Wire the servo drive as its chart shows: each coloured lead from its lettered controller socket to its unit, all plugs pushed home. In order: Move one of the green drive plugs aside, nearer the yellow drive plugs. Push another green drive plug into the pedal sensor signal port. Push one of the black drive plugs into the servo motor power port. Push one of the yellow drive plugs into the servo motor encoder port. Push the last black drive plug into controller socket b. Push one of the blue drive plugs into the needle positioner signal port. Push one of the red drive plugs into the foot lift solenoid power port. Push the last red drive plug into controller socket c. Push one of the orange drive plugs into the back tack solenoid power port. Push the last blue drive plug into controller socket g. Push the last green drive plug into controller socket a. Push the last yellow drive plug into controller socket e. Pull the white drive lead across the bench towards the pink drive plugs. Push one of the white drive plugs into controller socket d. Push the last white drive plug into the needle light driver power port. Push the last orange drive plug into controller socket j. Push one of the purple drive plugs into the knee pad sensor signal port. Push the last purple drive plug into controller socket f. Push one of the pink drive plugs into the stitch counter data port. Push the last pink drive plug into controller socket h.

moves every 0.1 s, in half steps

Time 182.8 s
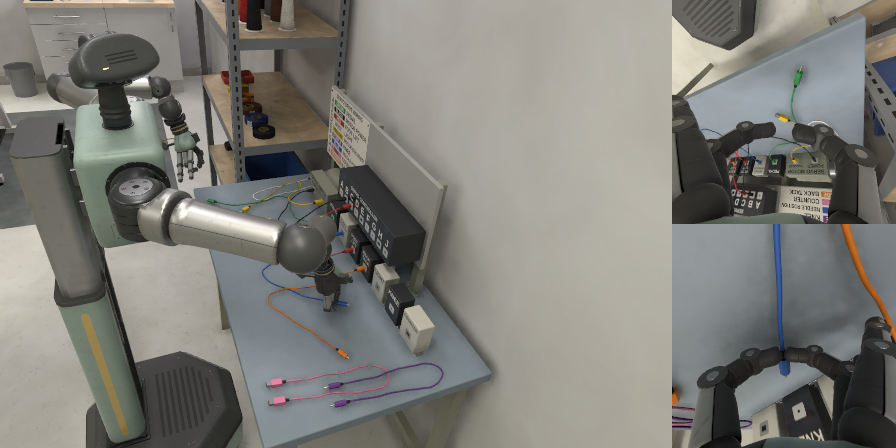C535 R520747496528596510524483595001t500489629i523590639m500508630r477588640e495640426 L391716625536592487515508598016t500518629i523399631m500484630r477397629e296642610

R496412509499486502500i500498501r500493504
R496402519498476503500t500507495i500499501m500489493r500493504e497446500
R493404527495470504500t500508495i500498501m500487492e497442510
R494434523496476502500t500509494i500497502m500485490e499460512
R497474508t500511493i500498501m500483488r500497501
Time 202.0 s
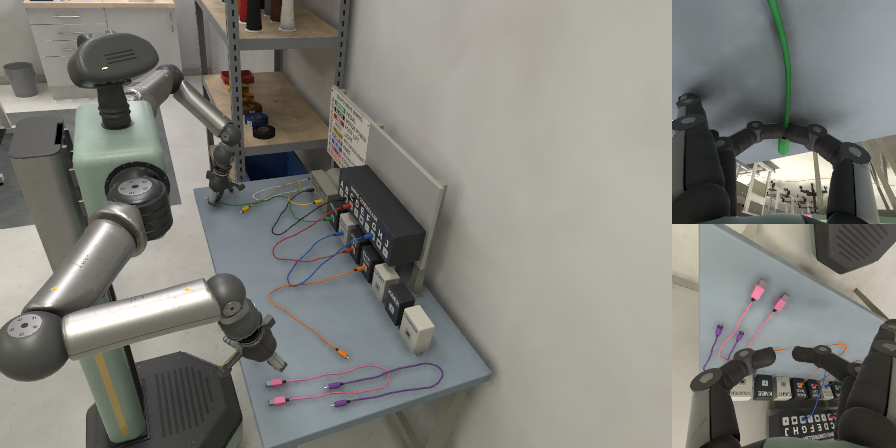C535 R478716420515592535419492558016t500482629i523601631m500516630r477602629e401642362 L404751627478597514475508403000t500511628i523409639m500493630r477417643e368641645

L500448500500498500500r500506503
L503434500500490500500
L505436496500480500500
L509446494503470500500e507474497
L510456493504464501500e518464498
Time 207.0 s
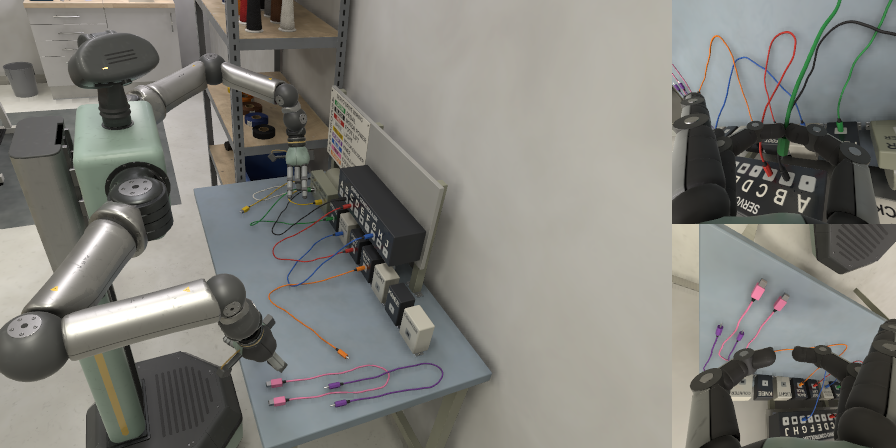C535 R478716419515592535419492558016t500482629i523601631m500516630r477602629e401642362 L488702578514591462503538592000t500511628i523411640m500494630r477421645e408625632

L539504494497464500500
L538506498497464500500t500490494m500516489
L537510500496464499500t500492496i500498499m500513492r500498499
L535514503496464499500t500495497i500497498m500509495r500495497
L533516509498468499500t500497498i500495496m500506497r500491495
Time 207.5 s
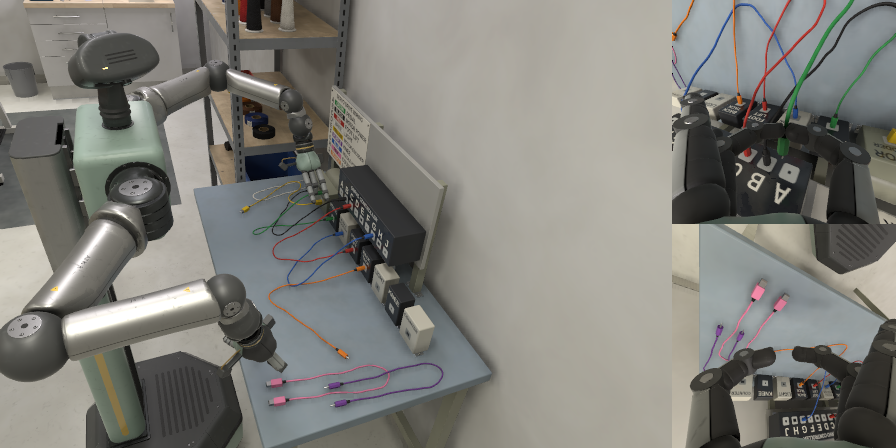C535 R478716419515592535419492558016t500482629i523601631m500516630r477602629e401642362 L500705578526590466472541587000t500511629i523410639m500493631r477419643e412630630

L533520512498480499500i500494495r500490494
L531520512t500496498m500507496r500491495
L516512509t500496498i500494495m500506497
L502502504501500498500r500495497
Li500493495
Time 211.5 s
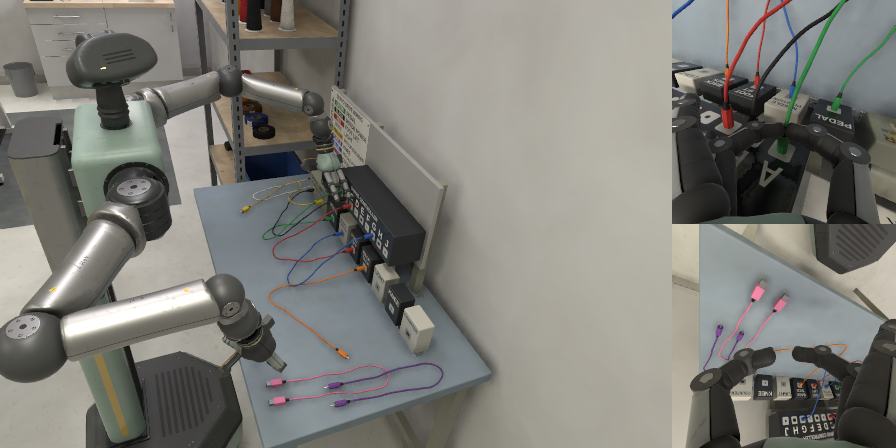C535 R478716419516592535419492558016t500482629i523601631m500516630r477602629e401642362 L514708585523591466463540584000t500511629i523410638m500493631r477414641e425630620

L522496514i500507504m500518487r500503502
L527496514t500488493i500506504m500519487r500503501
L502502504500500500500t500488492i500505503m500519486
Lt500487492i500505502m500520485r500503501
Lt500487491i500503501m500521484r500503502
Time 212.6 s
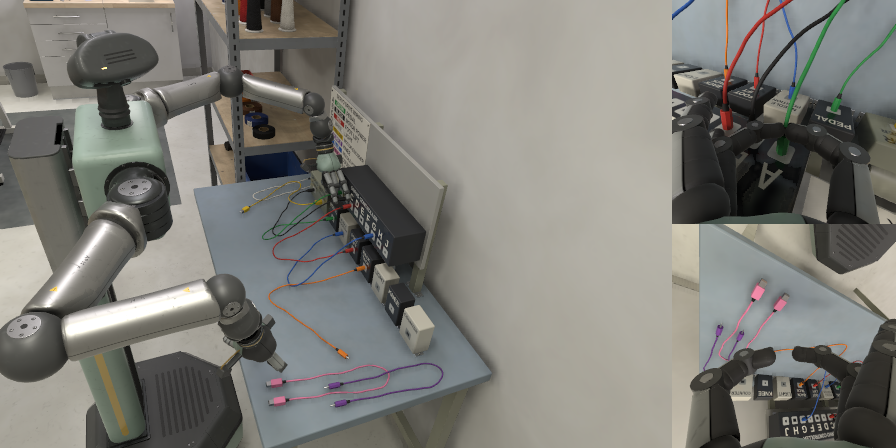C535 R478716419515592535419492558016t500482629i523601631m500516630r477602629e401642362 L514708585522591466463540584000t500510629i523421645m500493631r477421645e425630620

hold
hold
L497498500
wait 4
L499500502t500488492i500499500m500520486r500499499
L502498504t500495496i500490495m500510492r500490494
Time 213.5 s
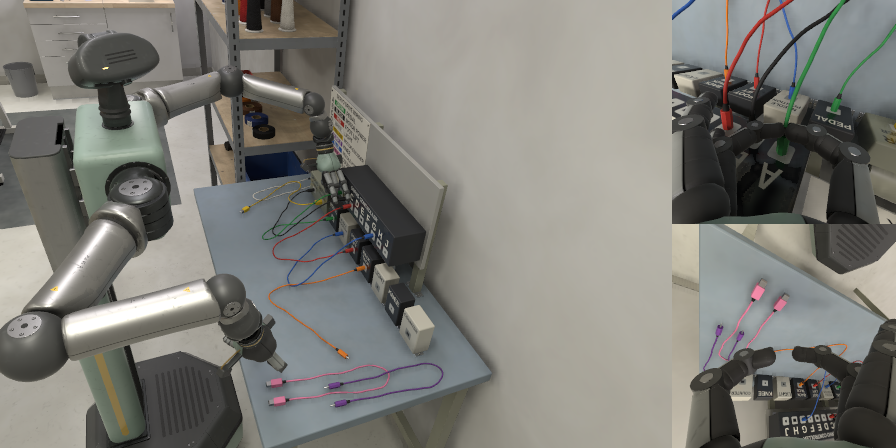C535 R478716419515592535419492558016t500482629i523601631m500516630r477602629e401642362 L514708584522591466463540584000t500510629i523422645m500493631r477422645e425630620

L504498505t500503500i500483491m500497498r500486492
Lt500507500m500491500r500482489
Lt500508501i500487491m500490500r500484489
Lt500507501i500494495r500489491
Lt500506501m500497500r500495496
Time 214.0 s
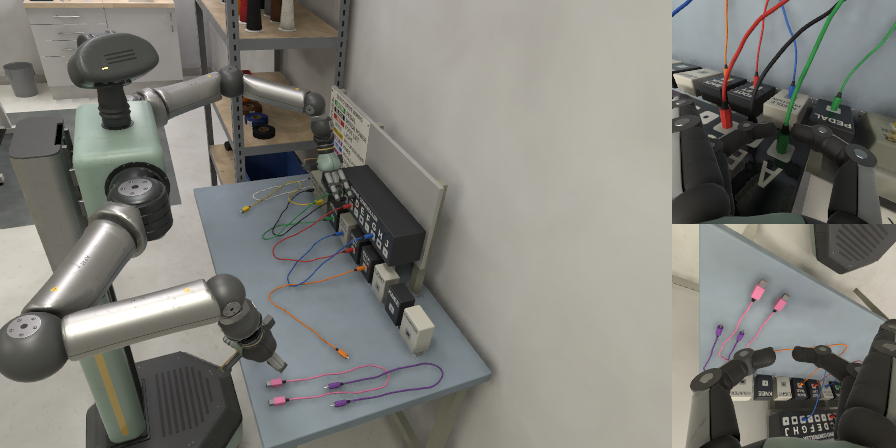C535 R478716419515592535419492558016t500482629i523601631m500516630r477602629e401642362 L515708585522592466463540584015t500517629i523403634m500484630r477402633e425630620

Lt500501500i500495496r500495496
hold
L499496502498498499500r500495495
L499496502
Li500499499r500499499
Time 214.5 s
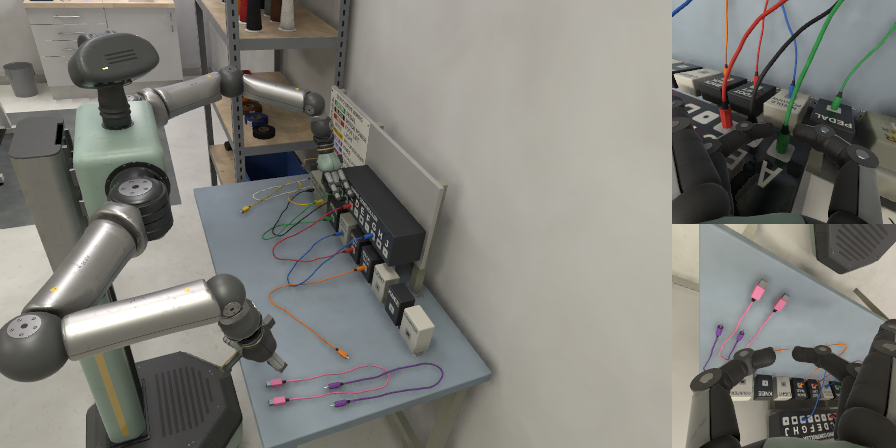C535 R478716419515592535419492558016t500482629i523601631m500516630r477602629e401642362 L515708585523591466464540584017t500518629i523398630m500483630r477399631e425630620

L498494503r500500499
L495492504
L493486507
L487472511r500496496
L477462508500504500500r500493493
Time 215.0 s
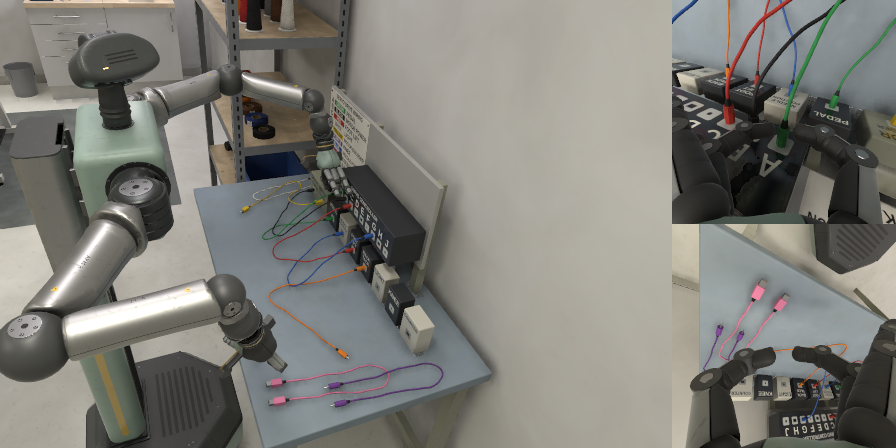C535 R478716419515592535419492558016t500482629i523601631m500516630r477602629e401642362 L514706586523591466463540584017t500518629i523397629m500483630r477403634e424628621

L462462502503516500500r500493494
L454468496504526501500r500495496
L453478491504532501500r500496496
L452490488503534500500r500499499
L451498492504534498500
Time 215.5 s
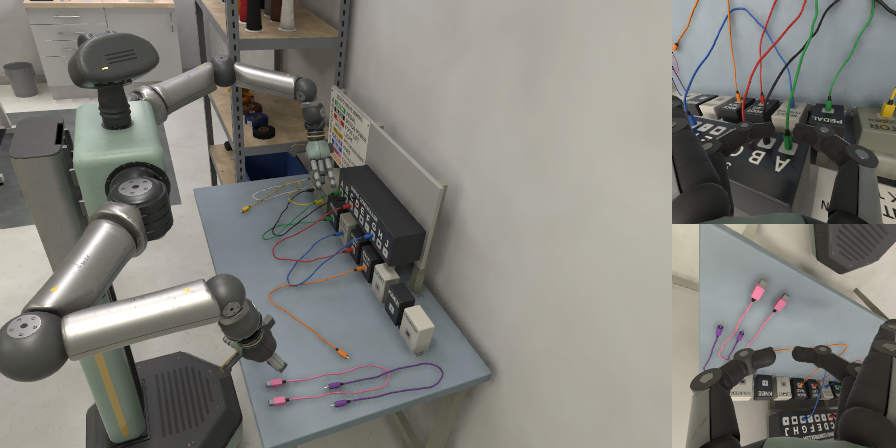C535 R478716419515592535419492558016t500482629i523601631m500516630r477602629e401642362 L502698584515592465485537592017t500518629i523397629m500483630r477397629e418623624

L450504501506534499500
L451510509504536498500
L455514515504536498500
L457516519504534498500e489488505
L458518521504534498500
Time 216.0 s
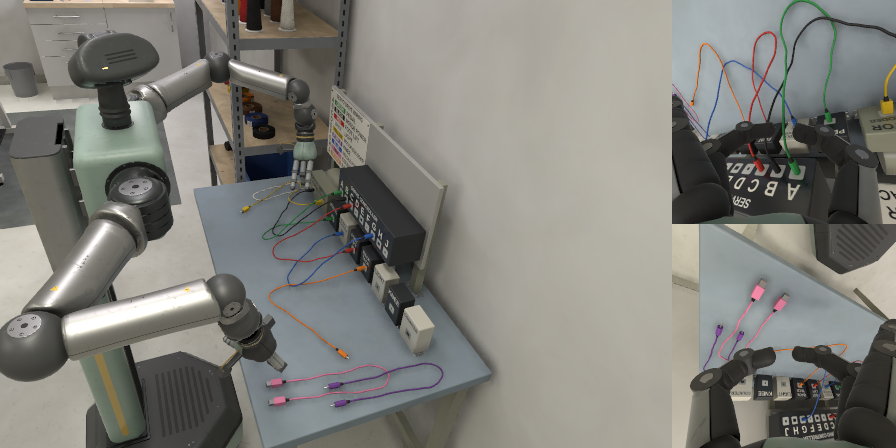C535 R478716419515592535419492558016t500482629i523601631m500516630r477602629e401642362 L491700586507594466514533593017t500518629i523397629m500483630r477397629e414621627

L459518523504536498500
L459520523502536497500
L463520525503534495500
L461522526503534495500
L463520525502534497500
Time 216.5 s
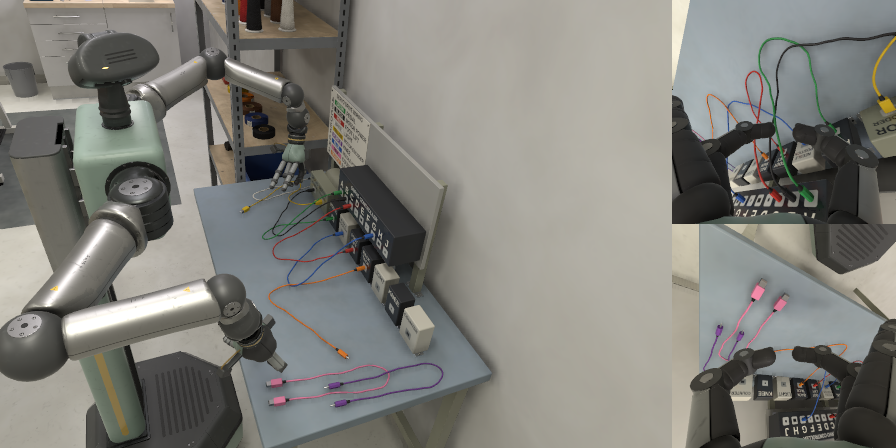C535 R478716419515592535419492558016t500482629i523601631m500516630r477602629e401642362 L480707593498595468548529583017t500518629i523397629m500483630r477397629e410620630

L461520526502536497500
L463522528503536495500
L463522528503534495500
L461520526501534496500
L463520528501536496500
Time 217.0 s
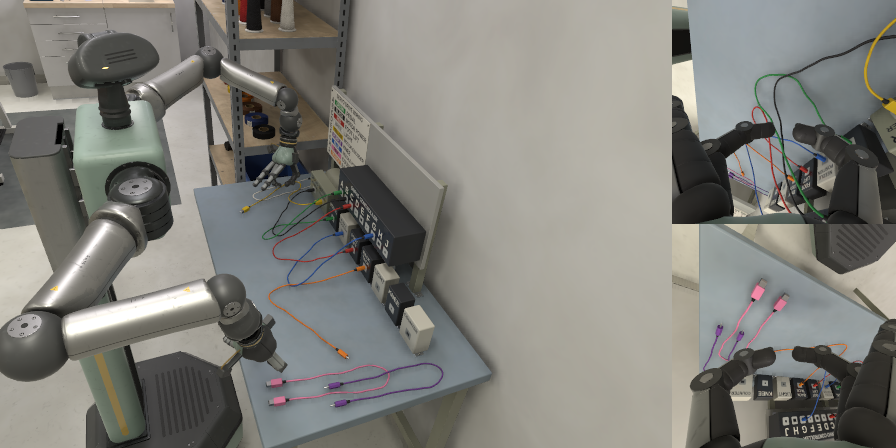C535 R478716419515592535419492558016t500482629i523601631m500516630r477602629e401642362 L470713600492596472574525563017t500518629i523397629m500483630r477397629e406620632

L464522526502536494500e490494503
L463522525501534496500
L463520525501534496500
L463520528499534494500
L463522528499534494500
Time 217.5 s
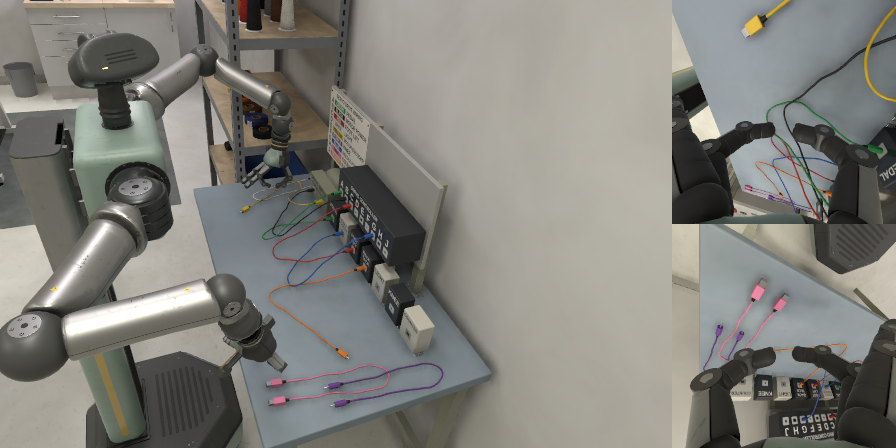C535 R478716419515592535419492558016t500482629i523601631m500516630r477602629e401642362 L460719608488596476592520534017t500518629i523397629m500483630r477397629e401619634

L464522526499534494500e482514512
L464522526499534494500e482516512
L463522525499534494500e480510510
L464520526499536494500e485506507
L464522526498536496500e484512508
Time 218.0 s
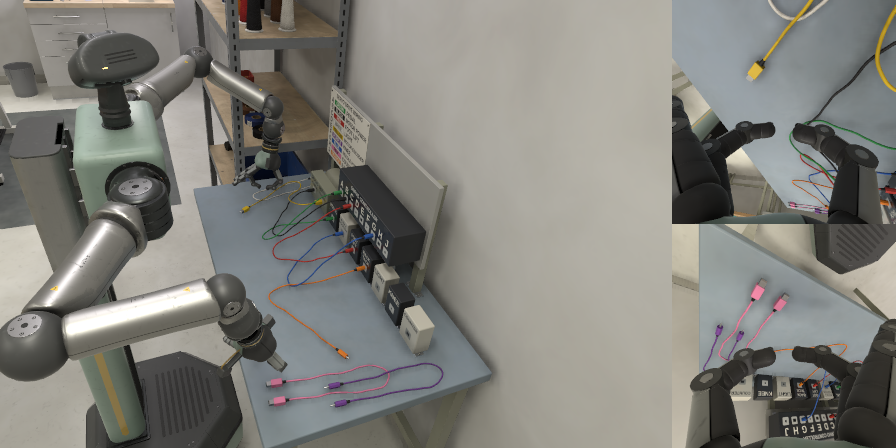C535 R478716419515592535419492558016t500482629i523601631m500516630r477602629e401642362 L451726615485597479599515501017t500518629i523397629m500483630r477397629e395622637

L465524524498534496500e483520510
L465526524498534496500e483522510
L466528523498536496500
L469532522496534495500
L473536520496534495500e491524506
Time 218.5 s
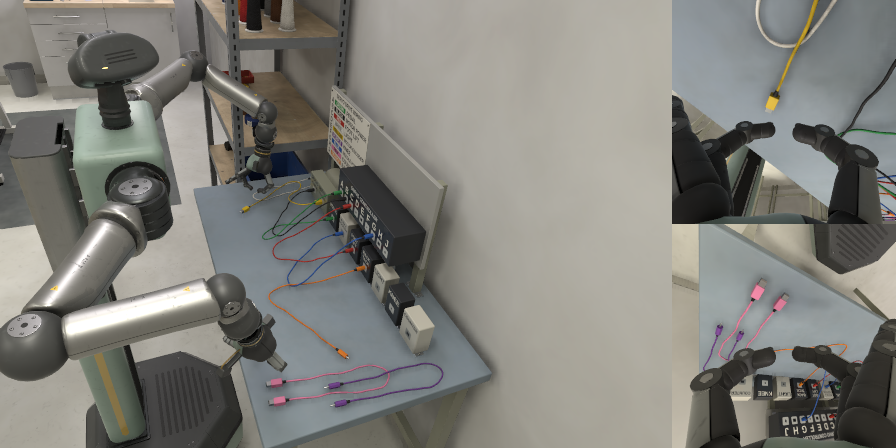C535 R478716420515592535419492558016t500482629i523601631m500516630r477602629e401642362 L442734622483597482594511468017t500518629i523397629m500483630r477397629e391627640

L477536515497534498500e497530505
L483540513497534498500e507530500
L491540506497528498500e510528500
L496538502498516499500e509528501
L497528500500508497500
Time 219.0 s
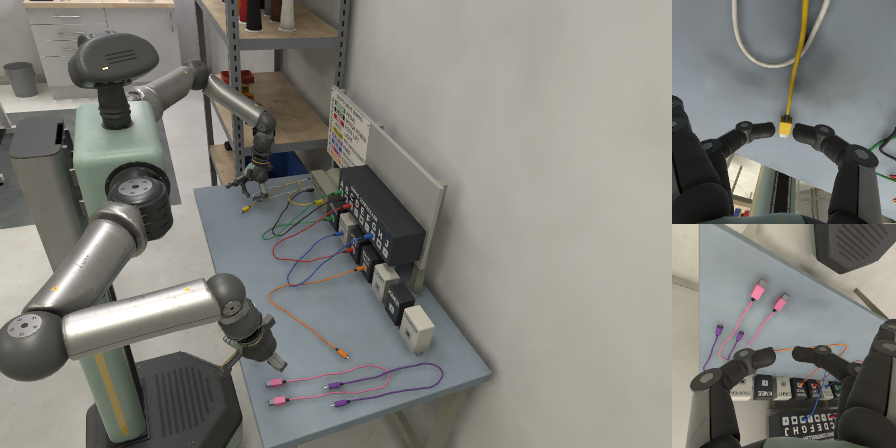C535 R478716420515592535419492558016t500482629i523601631m500516630r477602629e401642362 L438745624480597484583508444017t500518629i523397629m500483630r477397629e391635640

L497514500
hold
L498498499
hold
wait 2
L497500498
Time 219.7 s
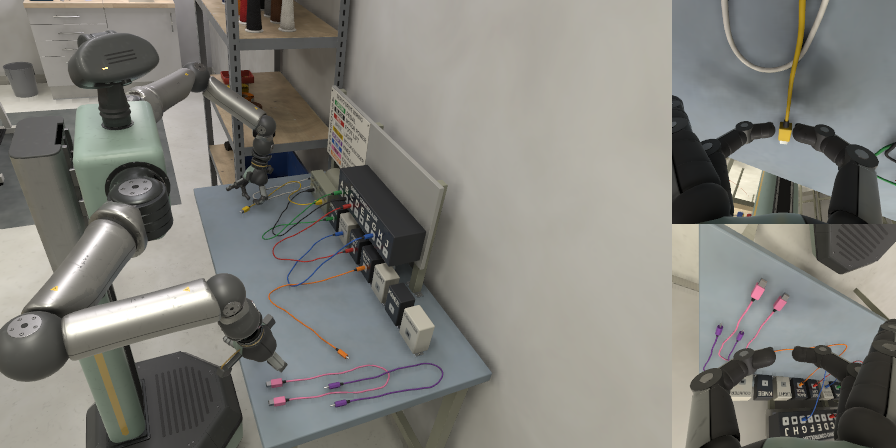C535 R478716419515592535419492558016t500482629i523601631m500516630r477602629e401642362 L438747624481597484582507443017t500518629i523397629m500483630r477397629e391636640

L495504494
L491506491
L491504491500500503500
L493504493
L493504493
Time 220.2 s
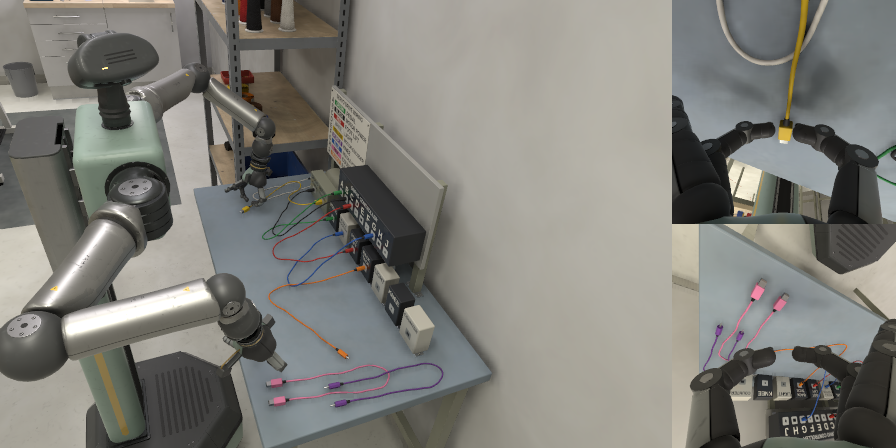C535 R478716419515592535419492558016t500482629i523601631m500516630r477602629e401642362 L437748623479597485582508443017t500518629i523397629m500483630r477397629e392636640

L493506495
L496508499
L497510500
L498508499
L498508499
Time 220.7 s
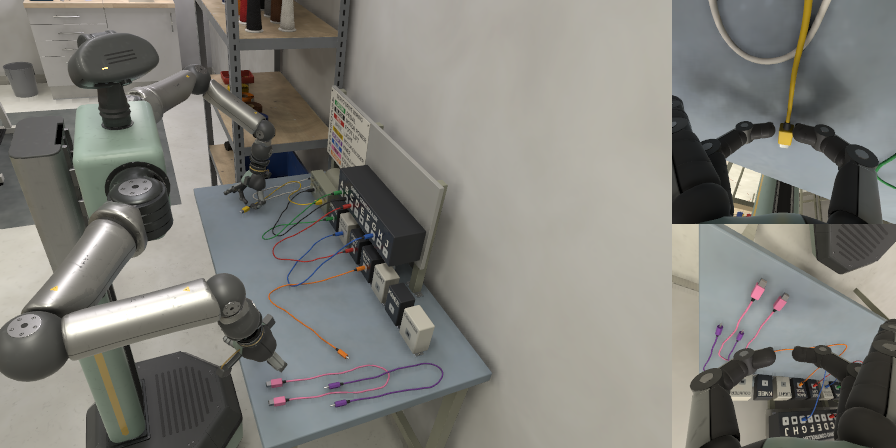C535 R478716420515592535419492558016t500482629i523601631m500516630r477602629e401642362 L436750622479597485582509443017t500518629i523397629m500483630r477397629e392638640

L498508499
Re504500501 L498510499e497516500
L497510500e498522503
L497508500
L497498500
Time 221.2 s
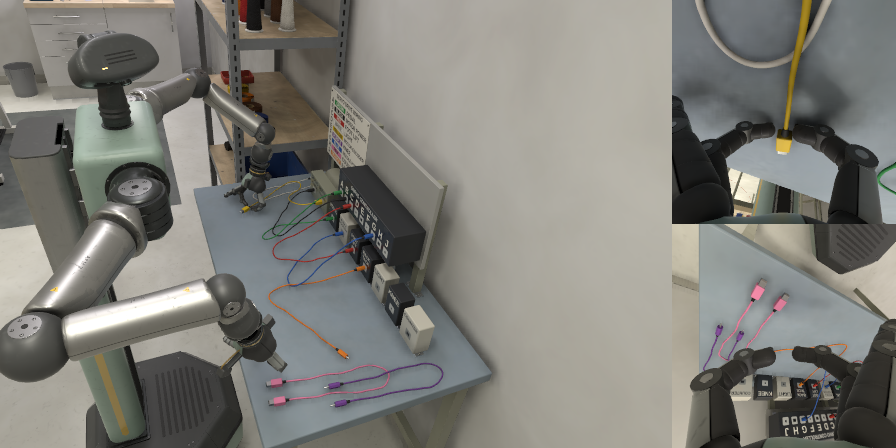C535 R478716419515592535419492558016t500482629i523601631m500516630r477602629e401643362 L436753621479597484582508443017t500518628i523397629m500483630r477397629e392641640

L499498502t500500501
hold
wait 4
Lt500497500m500504500
Lt500496500m500505500
Lt500496500
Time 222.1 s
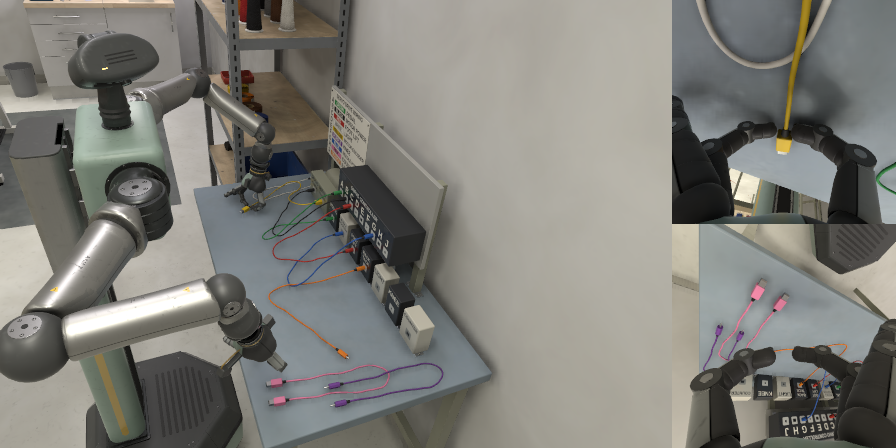C535 R478716419515592535419492558016t500482629i523601631m500516630r477602629e401643362 L437753622479597485582508443012t500516629i523397629m500486630r477397629e392641640

Lt500496500m500505500
Lt500497500m500505500
Lt500497500m500505500
Lt500496500m500505500
Lt500499499m500504498r500501501
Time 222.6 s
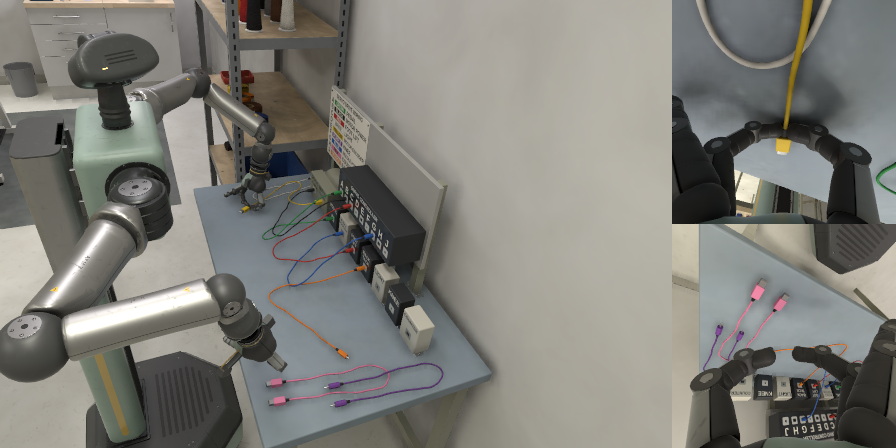C535 R478716419515592535419492558016t500482629i523601631m500516630r477602629e401643362 L437753622479597485582508443003t500512629i523397629m500492631r477397629e392641640

Lt500493495i500504504m500513492r500504503
L497500500t500488492i500506505m500520486r500506505
Lt500487491i500506505m500521485r500506505
Li500506505r500506505
Lt500487492i500506505r500506505
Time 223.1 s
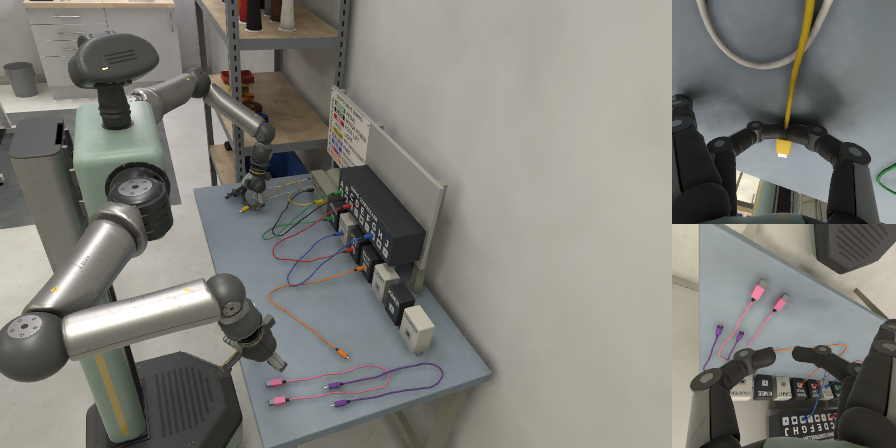C535 R478716420515592535419492558016t500482629i523601631m500516630r477602629e401643362 L436753622479597485582508443000t500511628i523403634m500494630r477404634e392641640

Lt500490494i500507505m500515490r500507505
Lt500494497i500501501m500510494r500503502
Li500489490r500494495
hold
Li500490490r500491493
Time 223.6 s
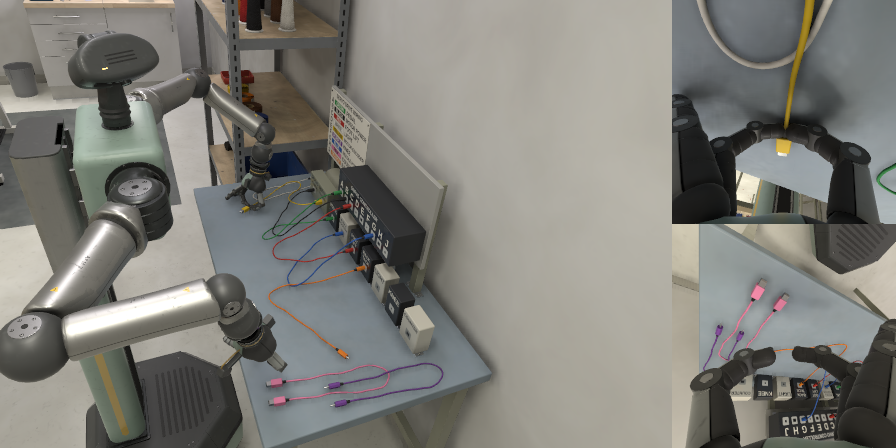C535 R478716419515592535419492558016t500482629i523601631m500516630r477602629e401643362 L436753622479597485582509443000t500511629i523400632m500493630r477404635e392641640

Li500495496r500492493
Li500498498
Li500499500
hold
hold
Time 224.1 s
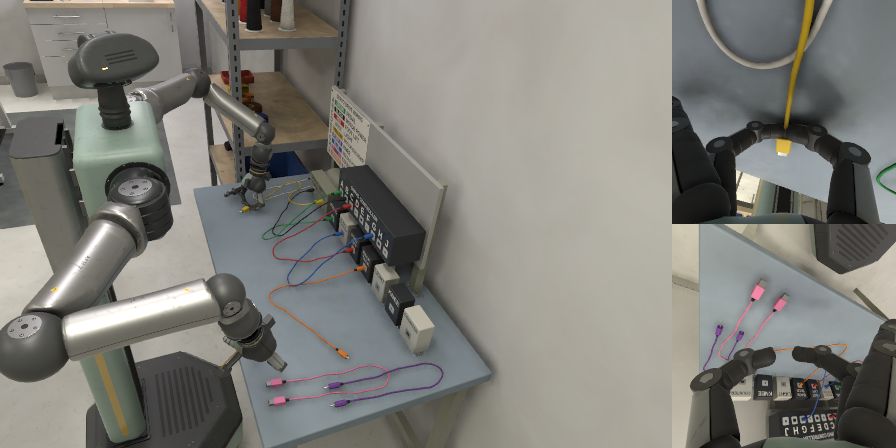C535 R478716419515592535419492558016t500482629i523601631m500516630r477602629e401643362 L436753622479597485582508443000t500511629i523396628m500493630r477396628e392641640

hold
L497474500
L498448499
L503432492500492500500
L507428483500482500500
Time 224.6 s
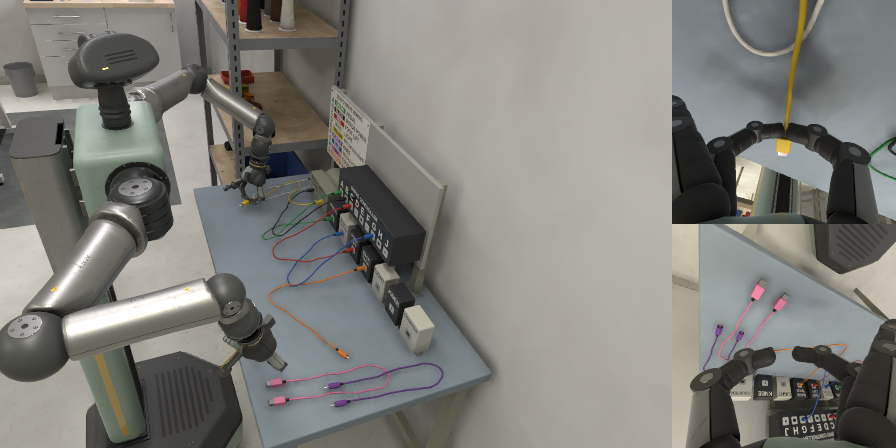C535 R478716420515592535419492558016t500482629i523601631m500516630r477602629e401643362 L437743621480597484583508445000t500511629i523398630m500493630r477396628e389637641

L511434474500474500500
L513446468500468500500
L518454461499466502500
L520460458499464502500e508480496
L523464455502464501500e511472495
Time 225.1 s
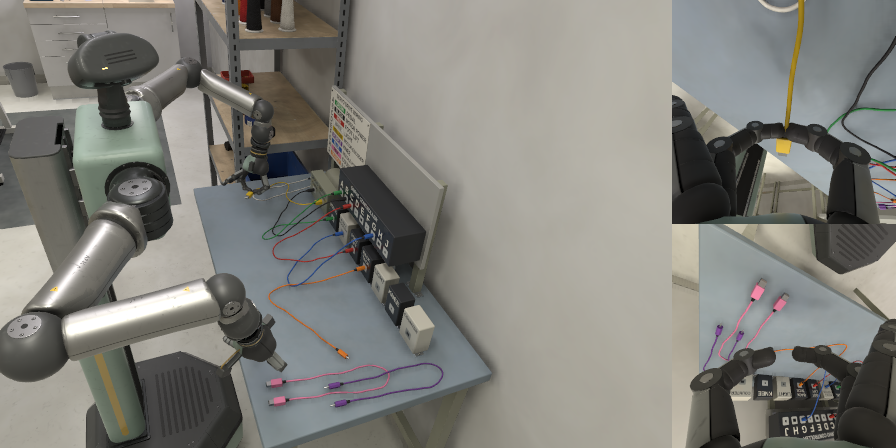C535 R478716420515592535419492558016t500482629i523601631m500516630r477602629e401642362 L442729612485597479596509472000t500511629i523398630m500493630r477396628e386632642

L523468450500464500500e512478494
L523470450500464500500
L525470451500464500500
L523472450499464502500
L524474449499466502500
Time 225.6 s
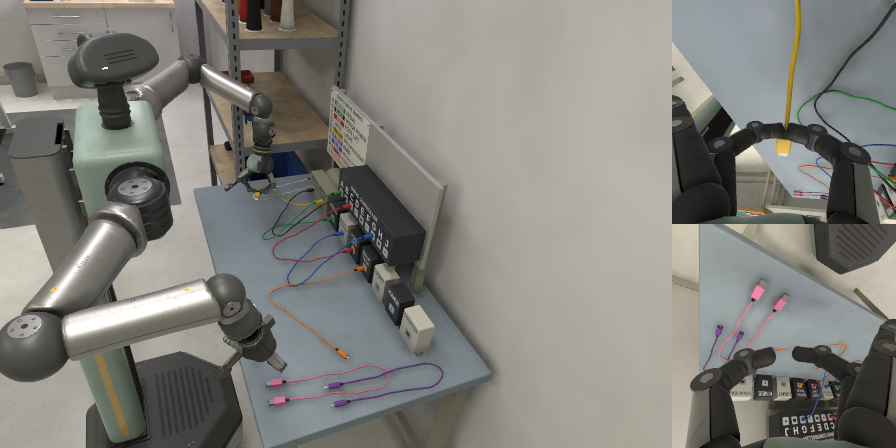C535 R478716419515592535419492558016t500482629i523601631m500516630r477602629e401643362 L449721598492597476599510506000t500511629i523398630m500493630r477396628e389628640

L529474449500466500500
L531476451500464500500
L529476452500464500500
L532478452499464502500e531490488
L534480453497464500500e529490487
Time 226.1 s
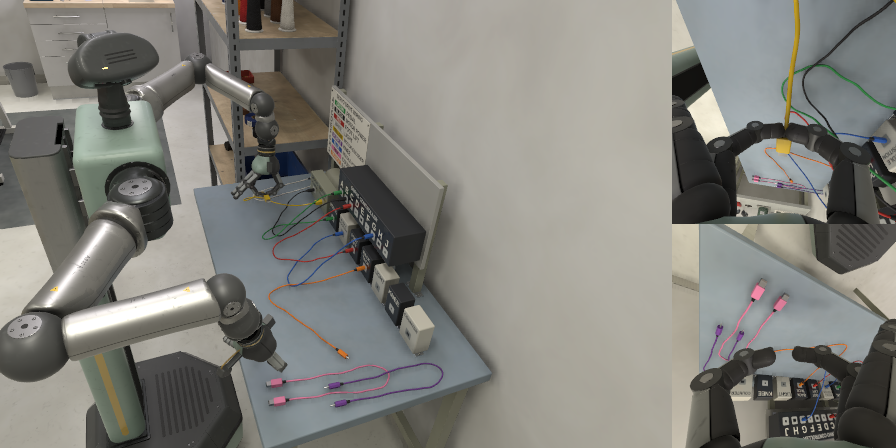C535 R478716419515592535419492558016t500482629i523601631m500516630r477602629e401642362 L458714584500597475591510539000t500511629i523398630m500493630r477396628e396627638

L535480454500464500500
L535482454500464500500
L538482454500464500500
L539486456500466500500
L540486457498466499500
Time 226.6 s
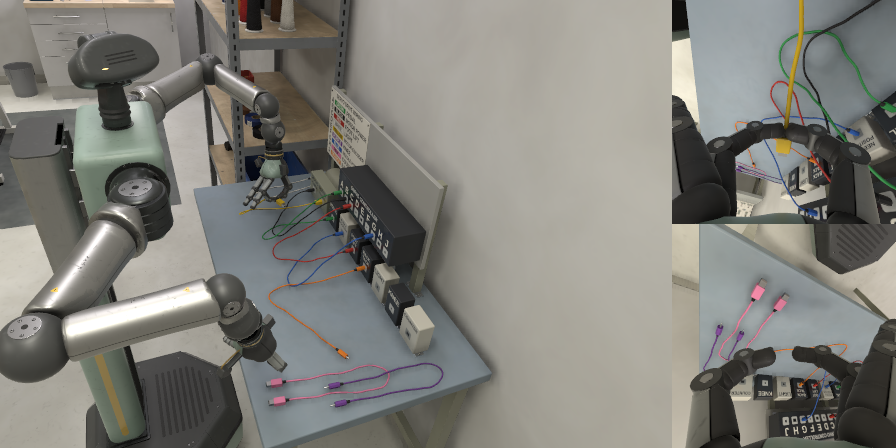C535 R478716419515592535419492558016t500482629i523601631m500516630r477602629e401643362 L469710572508597477573511568000t500511629i523398630m500493630r477396628e407626633

L542486459497464500500
L543488457499464502500
L543488457500464500500
L542486459500464500500e546490464
L542486459500464500500e544488463
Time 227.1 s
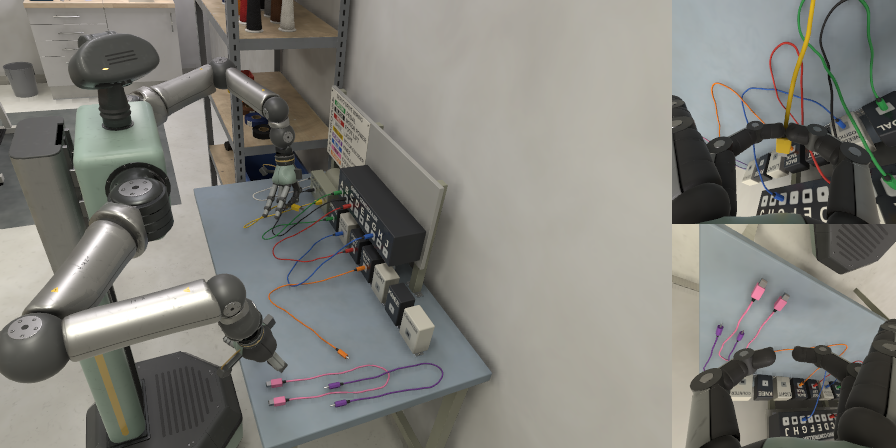C535 R478716419515592535419492558016t500482629i523601631m500516630r477602629e401643362 L482707560514597480546512588000t500511629i523398630m500493630r477396628e419625624

L540486457500464500500
L542488459498464499500
L542488459498466499500
L541488460500466500500
L544488460500464500500e542478441
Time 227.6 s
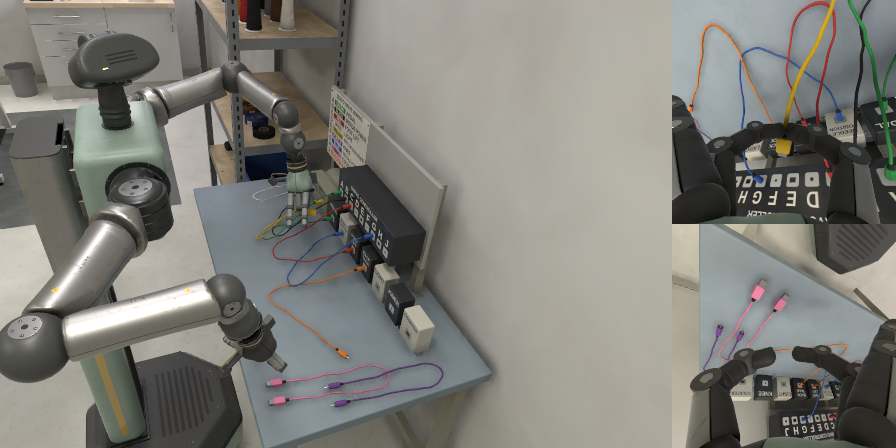C535 R478716419515592535419492558016t500482629i523601631m500516630r477602629e401643362 L494704548520597485513513598000t500511629i523398630m500493630r477396628e431624612

L546492464500464500500e537472441
L549494466498466499500e537482438
L551500470498464499500e536502442
L554504480500464500500e535508441
L553512491500466500500
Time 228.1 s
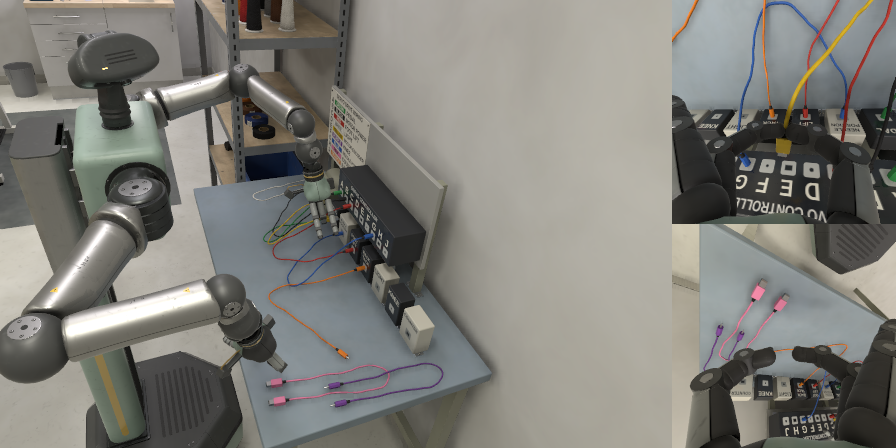C535 R478716419515592535419492558016t500482629i523601631m500516630r477602629e401642362 L509703540523597492479513597000t500511629i523398630m500493630r477396628e441621596

L552520500500468497500
L543524509500480497500
L535522513501492498500
L519512511
hold
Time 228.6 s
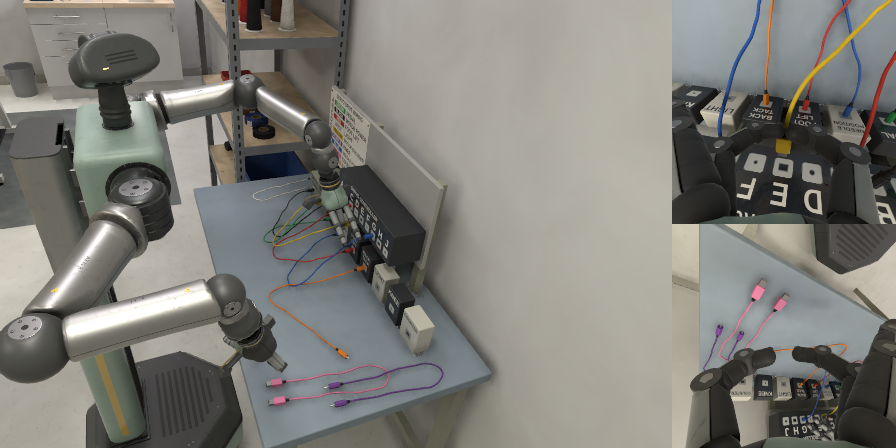C535 R478716419515592535419492558016t500482629i523601631m500516630r477602629e401643362 L520709541524597496464513592000t500511629i523398630m500493630r477396628e445625588

hold
L497496500
hold
L499498502
L500498503
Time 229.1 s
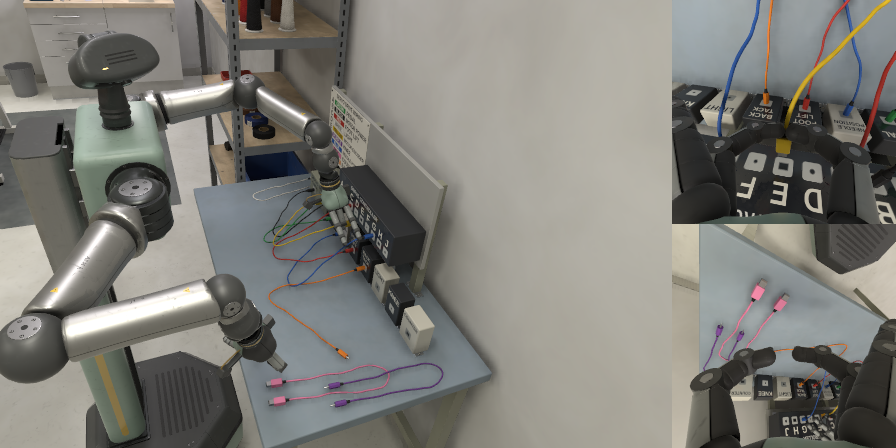C535 R478716419515592535419492558016t500482629i523601631m500516630r477602629e401643362 L520709541525597496464513592000t500511629i523398630m500493630r477396628e445625588

L504498505
L505498506502498501500
L507496505
L507496505
L507496505502500501500
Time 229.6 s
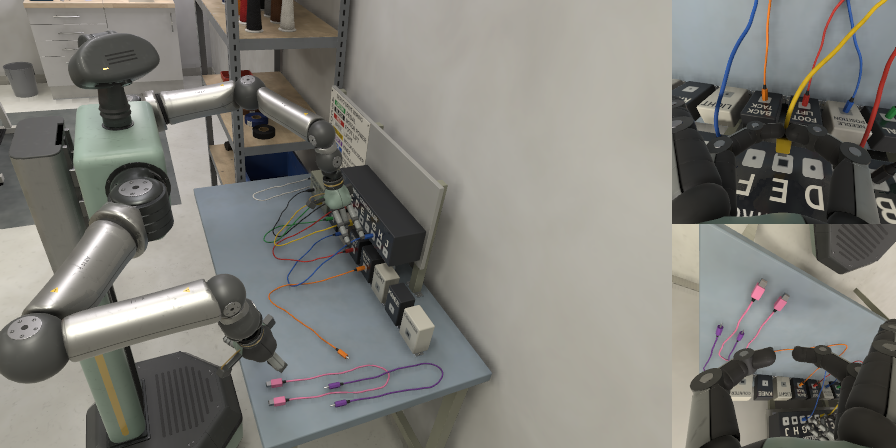C535 R478716419515592535419492558016t500482629i523601631m500516630r477602629e401643362 L523708542524597497463512592000t500511629i523398630m500493630r477396628e446625586

L505496506
L505496506503498500500
L505498506
L507498505502500501500
L507498505
